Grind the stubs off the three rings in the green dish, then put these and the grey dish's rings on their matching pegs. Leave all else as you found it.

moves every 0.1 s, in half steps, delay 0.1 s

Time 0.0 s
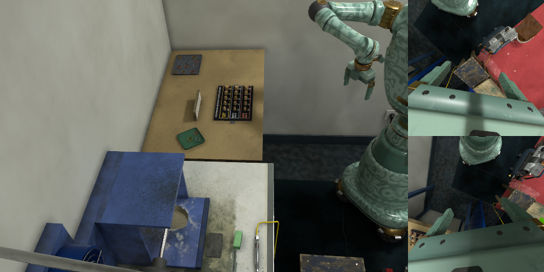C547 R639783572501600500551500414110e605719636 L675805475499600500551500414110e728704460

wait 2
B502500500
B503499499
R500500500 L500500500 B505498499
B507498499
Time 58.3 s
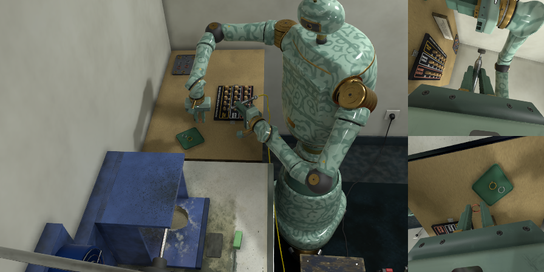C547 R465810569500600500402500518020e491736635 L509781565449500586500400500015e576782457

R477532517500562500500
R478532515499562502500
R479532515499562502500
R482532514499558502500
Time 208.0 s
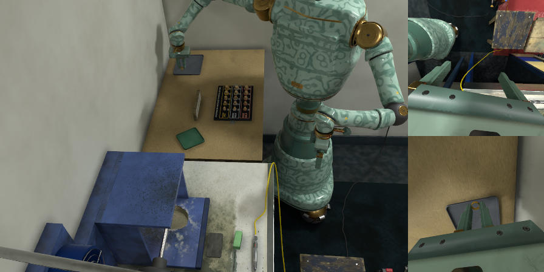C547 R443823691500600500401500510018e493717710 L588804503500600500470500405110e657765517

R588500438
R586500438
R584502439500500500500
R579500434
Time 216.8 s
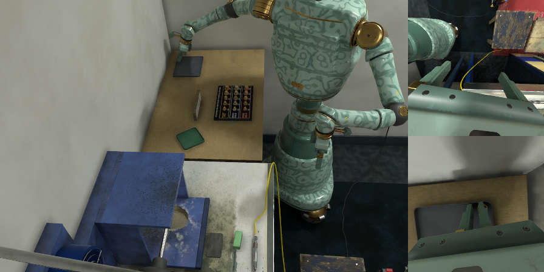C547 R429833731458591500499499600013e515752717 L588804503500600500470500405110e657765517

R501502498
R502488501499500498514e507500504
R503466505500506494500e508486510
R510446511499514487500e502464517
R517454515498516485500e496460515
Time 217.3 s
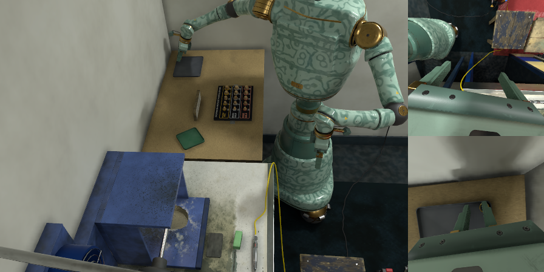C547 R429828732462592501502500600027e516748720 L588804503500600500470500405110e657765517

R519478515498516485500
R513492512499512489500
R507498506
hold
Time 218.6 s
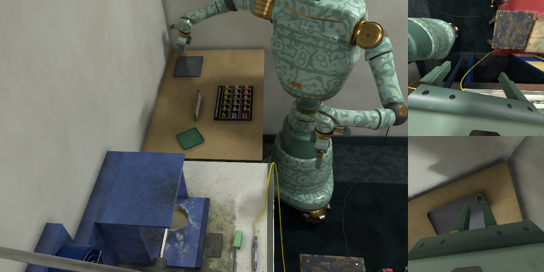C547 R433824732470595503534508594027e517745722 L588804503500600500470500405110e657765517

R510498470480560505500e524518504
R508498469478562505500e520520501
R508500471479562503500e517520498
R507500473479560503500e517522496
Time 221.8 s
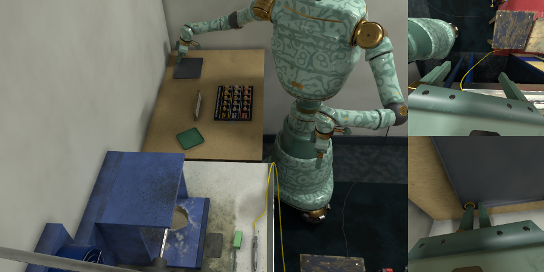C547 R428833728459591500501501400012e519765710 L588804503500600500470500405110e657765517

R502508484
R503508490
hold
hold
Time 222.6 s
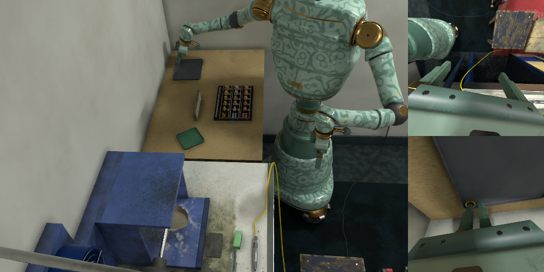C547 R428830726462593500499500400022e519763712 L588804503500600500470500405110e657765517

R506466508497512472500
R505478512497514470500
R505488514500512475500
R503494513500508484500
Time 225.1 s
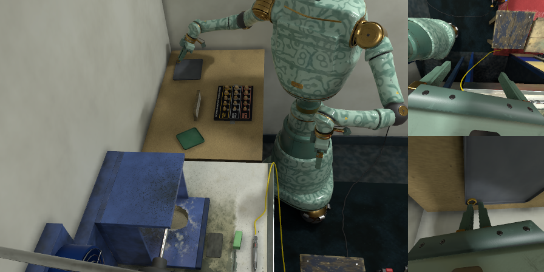C547 R432829727445583487523500403012e530767713 L588804503500600500470500405110e657765517

hold
R491506496
R483514494
R483516494
R489516495
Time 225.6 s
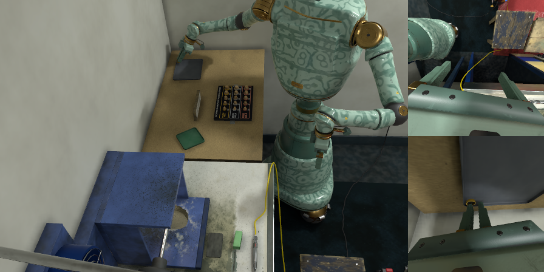C547 R429831726445583487523500403012e526768712 L588804503500600500470500405110e657765517

R495514497
R500512500
R500508500
R502506501
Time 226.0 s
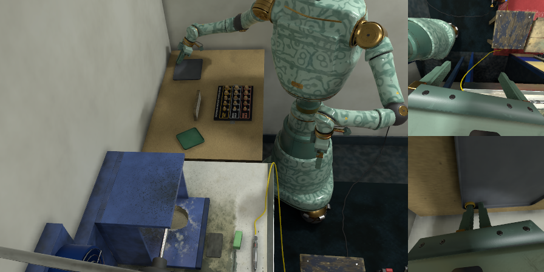C547 R428833725445582487523500403012e525768710 L588804503500600500470500405110e657765517

hold
hold
R502502501
R502498501
R504496493
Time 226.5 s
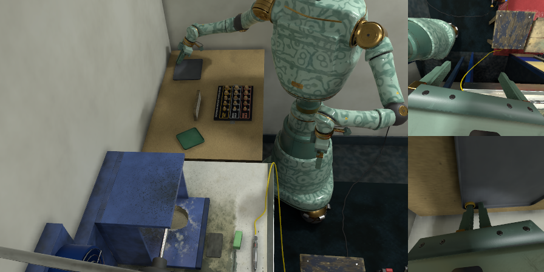C547 R428833725445583487523500403012e525768711 L588804503500600500470500405110e657765517

R508496486e514496510
R511498480e517494513
R512498478e518496511
R509498480
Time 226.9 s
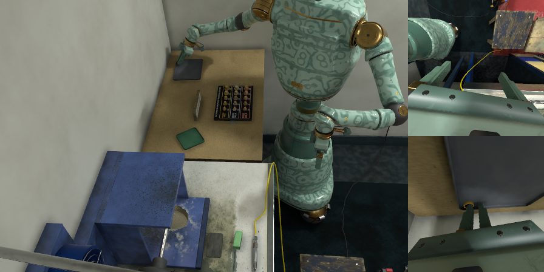C547 R430833722445583487523500403012e528768712 L588804503500600500470500405110e657765517

R509500480
R509500480
R508500484
R505500489
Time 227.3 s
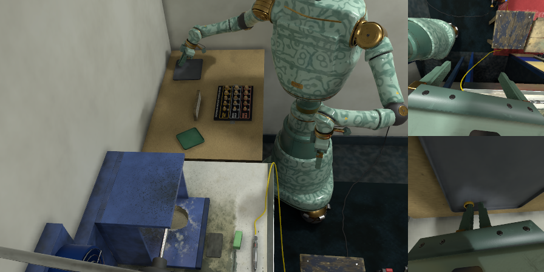C547 R432833717445583487523500403012e532768713 L588804503500600500470500405110e657765517

hold
hold
hold
R499484502
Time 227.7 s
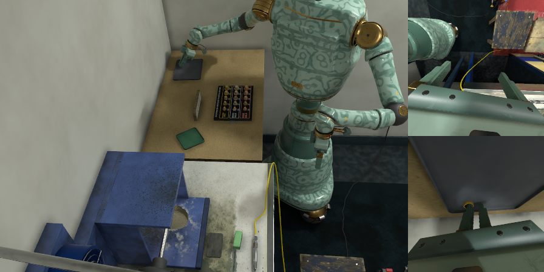C547 R433833716445583487523500403012e532768713 L588804503500600500470500405110e657765517

R499470504501498498508
R500466506506496485500
R502468507510494470511
R504476507513492456500
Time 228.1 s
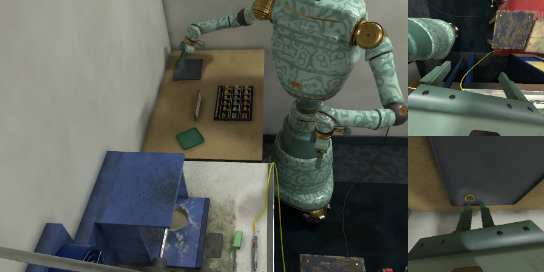C547 R433826717456589489526501403031e528761718 L588804503500600500470500405110e657765517

R506484510515490450500
R504490509515488450500
R501494511512490455500
R497496510509494467500e427474463
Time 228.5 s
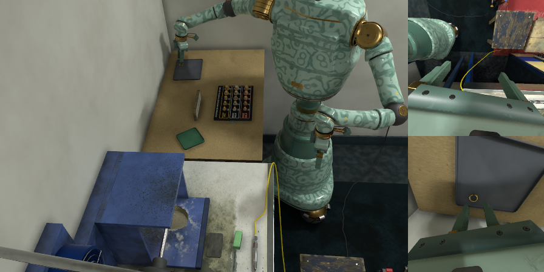C547 R433824719486599496533501406031e513749717 L588804503500600500470500405110e657765517

R496496509506496479500e454500463
Re477510477
R502498501501498496500
hold
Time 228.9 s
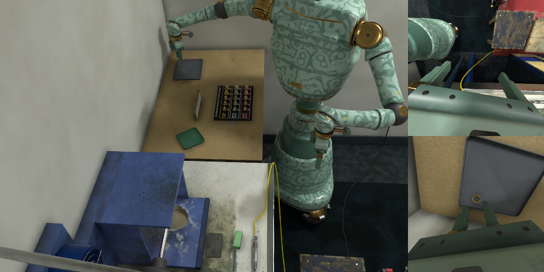C547 R433823721500600500536500407031e502747710 L588804503500600500470500405110e657765517

R500500500
hold
hold
hold
R504514501
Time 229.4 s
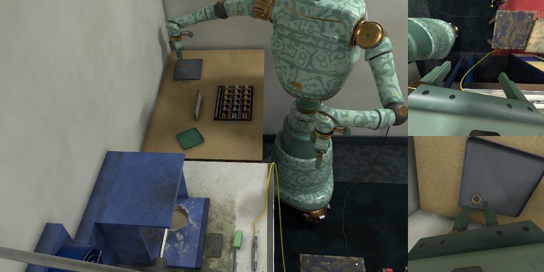C547 R433823721500600500536500407031e501747710 L588804503500600500470500405110e657765517

R506530500
R504538499
R502536499
R500532500
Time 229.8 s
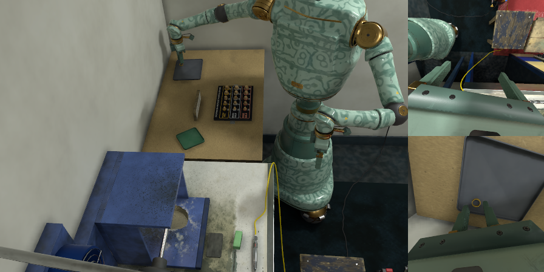C547 R434830721500600500536499407031e501754706 L588804503500600500470500405110e657765517

R500526500
R501514498
hold
hold
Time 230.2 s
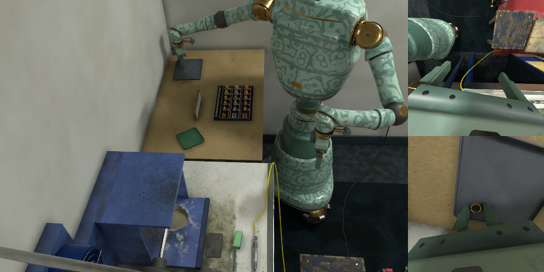C547 R434834721500600500536500407032e500757702 L588804503500600500470500405110e657765517

hold
R500500500500500500468
hold
hold
hold
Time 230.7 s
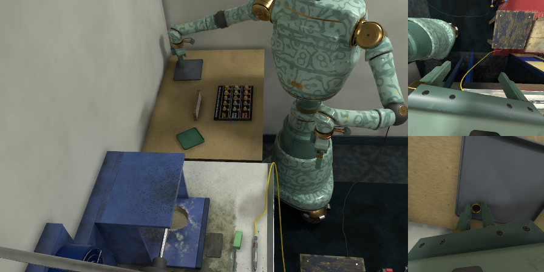C547 R434834721500600500536500407022e500757702 L588804503500600500470500405110e657765517

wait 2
R501484502
R504466501500498500500
R516448494500488500500e538488543
R529436485500476500500
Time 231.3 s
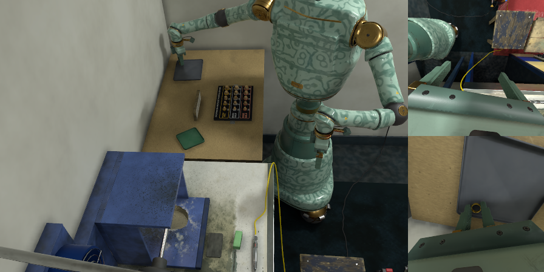C547 R434829720500600500538500407022e505755708 L588804503500600500470500405110e657765517

R538434481500470500500
R538438479498468499500
R532452481498474499500e532466535
R522470485499482498500
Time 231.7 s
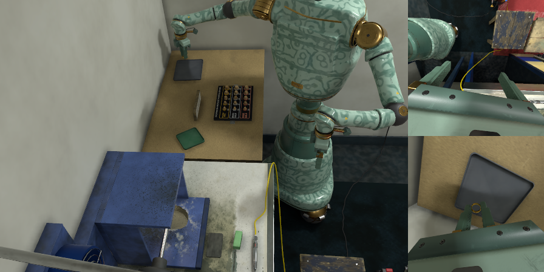C547 R442816716499600500558501418022e515748719 L588804503500600500470500405110e657765517

R512486493
R502496499500496500500
hold
hold
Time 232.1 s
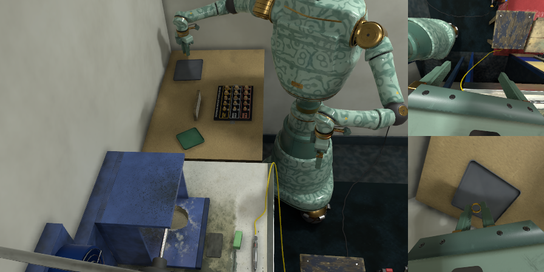C547 R444813715500600500563500422022e516747720 L588804503500600500470500405110e657765517

hold
R502498501e498480508
R501498502e495460513
Re489452512
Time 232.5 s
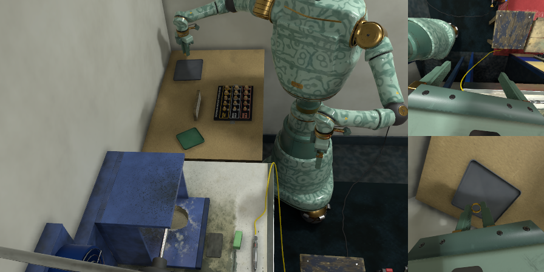C547 R444813715500600500563500422022e516745721 L588804503500600500470500405110e657765517

Re485448509
R500498500e482446506
Re483452502
R500498500e484454498
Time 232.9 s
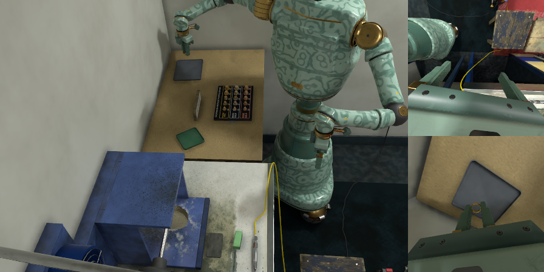C547 R444813714500600500563500422022e511732723 L588804503500600500470500405110e657765517

R499496502e478454496
Re481456495
Re482462491 Le500502500
Re480462489
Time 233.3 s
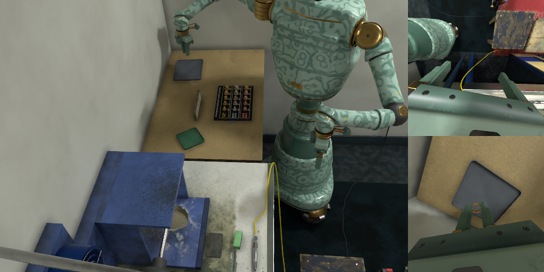C547 R444813715500600500563500422022e508724722 L588804503500600500470500405110e657765517

R501498502e477464486
R499498502e485470488
hold
hold
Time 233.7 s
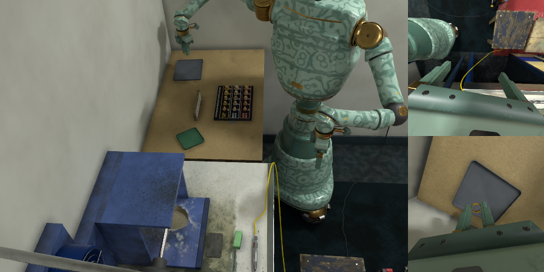C547 R444813714500600500563500422022e504716719 L588804503500600500470500405110e657765517

hold
R500502485500490500500
R495506464500476500500
R493512438500462500500
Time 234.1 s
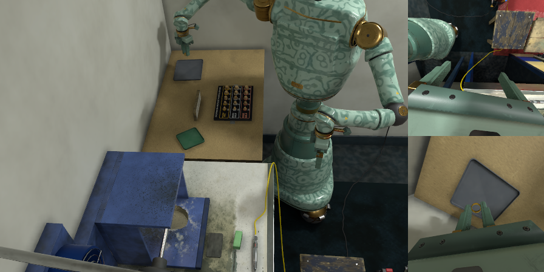C547 R444814711500600500569500428022e503716718 L588804503500600500470500405110e657765517

R491516421500450500500
R488518410500444500500
R487520406500440500500
R488526410500442500500
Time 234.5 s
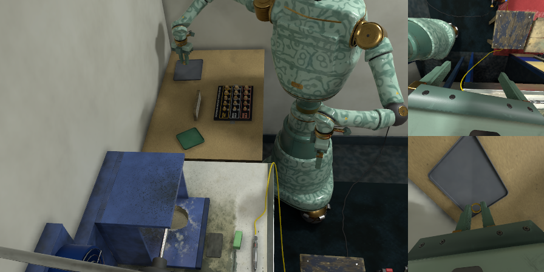C547 R442818691500600500593500462022e495718712 L588804503500600500470500405110e657765517

R491532421500450500500
R495540447499468502500
R496548474499484502500
R500552492
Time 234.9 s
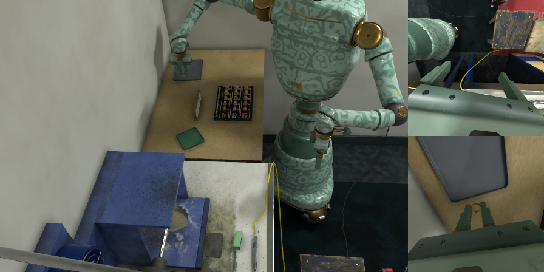C547 R441828679500600500599500488022e488723704 L588804503500600500470500405110e657765517

R500548500500498500500
R500532508
R502518515
R503508519
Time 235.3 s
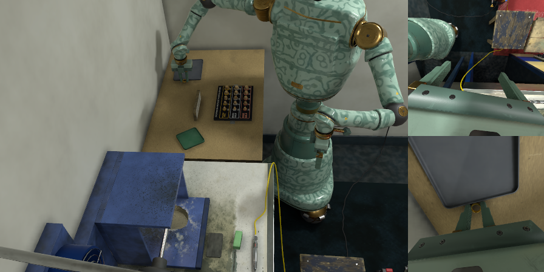C547 R441836681500600500599500489022e485726699 L588804503500600500470500405110e657765517

R503502519
R503498521
R502498523
R502500523
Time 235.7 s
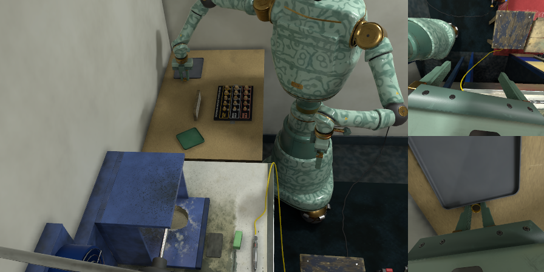C547 R441836685500600500599500489022e486725701 L588804503500600500470500405110e657765517

R503500521
R503498521
R503498521
R503500521
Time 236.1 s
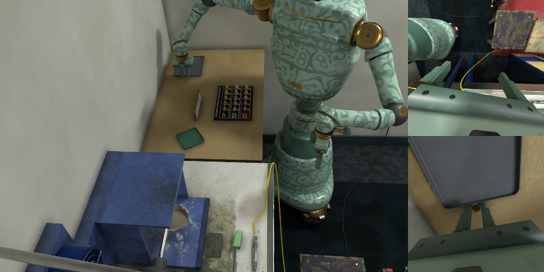C547 R441836690500600500599500489022e487725702 L588804503500600500470500405110e657765517

R502500517
R501498511
hold
hold
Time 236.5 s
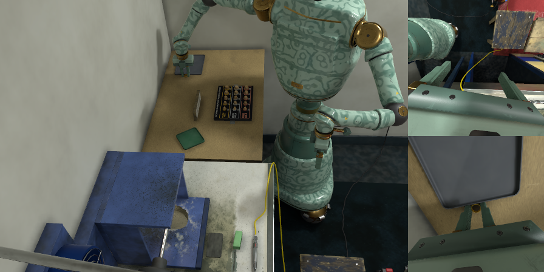C547 R442836692500600500599500489022e487724702 L588804503500600500470500405110e657765517

R500500500
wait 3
R500484494
R500468485500498500500
R506452483500484500500
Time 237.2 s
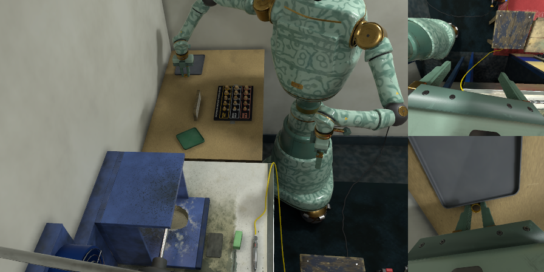C547 R441834691500600500599500489022e488723704 L588804503500600500470500405110e657765517

R515442481500468500500
R531456469498452499500e529482532
R543478455500442500500e519492523
R549492445500438500500
